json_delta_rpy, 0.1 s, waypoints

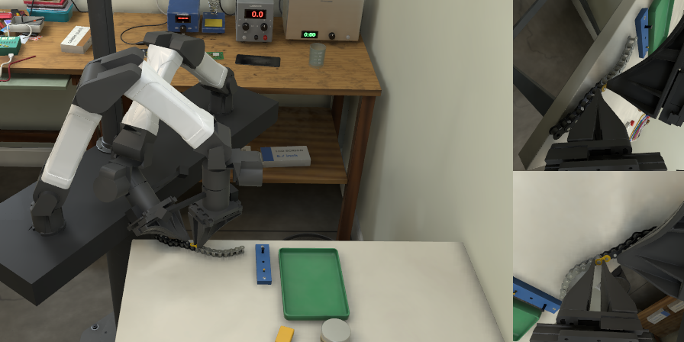R 321 -123 28, 0 -1 -100, -95 31 0, 10. L 285 -122 24, 76 -9 -65, 65 9 75, 0. Camera 972 -911 1000, -43 67 -60, 82 57 5

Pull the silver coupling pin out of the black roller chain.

{"right": {"position": {"x": -0.1, "y": 0.3, "z": 0.5}, "rotation": {"roll": 0.1, "pitch": 0.1, "yaw": 0.3}, "grip": 0.00}, "left": {"position": {"x": 0.1, "y": 0.3, "z": 0.0}, "rotation": {"roll": -0.7, "pitch": 0.0, "yaw": -0.1}}}
